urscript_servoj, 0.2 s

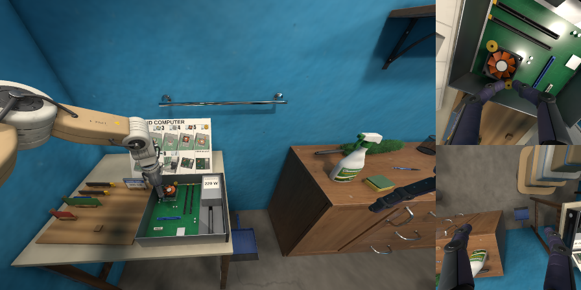R joints 159 49 -133 121 -83 41 58, 300 -364 1109, 0 0 -100, 0 100 0, 126, tips 0 -74 146, 0 74 147. L joints 108 25 -136 87 -51 17 -172, 442 287 858, 0 0 -100, -81 -59 0, 10, tips 0 14 146, 0 -13 147. Torso joints 501. Base. Camera 108 9 1384, 79 9 -61, 11 -99 0
servoj([2.7810, 0.8510, -2.3274, 2.1086, -1.4421, 0.7119, 1.0130]) # right
rq_move(0) # right
set_thumb([0.000, -0.074, 0.146]) # right
set_index([0.000, 0.074, 0.147]) # right
servoj([1.8801, 0.4325, -2.3810, 1.5142, -0.8932, 0.2973, -3.0051]) # left
rq_move(234) # left
set_thumb([0.000, 0.014, 0.146]) # left
set_index([0.000, -0.013, 0.147]) # left
set_torso([0.501])
set_base([0.000, 0.000, 0.0000])

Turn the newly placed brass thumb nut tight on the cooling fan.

servoj([2.7736, 0.8560, -2.3287, 2.1168, -1.4349, 0.7019, 1.0211]) # right
servoj([1.8918, 0.4099, -2.4337, 1.5197, -0.8397, 0.3107, -3.0037]) # left
rq_move(255) # left
set_thumb([0.000, 0.012, 0.145]) # left
set_index([0.000, -0.009, 0.145]) # left
set_torso([0.505])
